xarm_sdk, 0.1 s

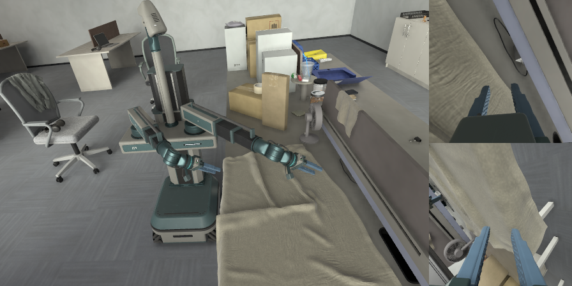R 436 308 55, -26 77 -58, -45 -63 -63, 34. L 482 777 60, -12 82 -56, 39 56 73, 34. Camera 1442 432 848, -84 -9 -53, -5 99 -10
right.set_servo_cartesian([436.4, 308.1, 55.4, -132.4, 30.7, -6.6])
right.set_gripper_position(362)
left.set_servo_cartesian([482.3, 777.3, 59.8, 127.3, -22.6, 172.1])
left.set_gripper_position(357)

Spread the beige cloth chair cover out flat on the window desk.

right.set_servo_cartesian([402.3, 331.4, 49.2, -141.0, 38.7, -5.7])
right.set_gripper_position(330)
left.set_servo_cartesian([419.7, 774.0, 54.1, 135.0, -34.6, 169.9])
left.set_gripper_position(325)
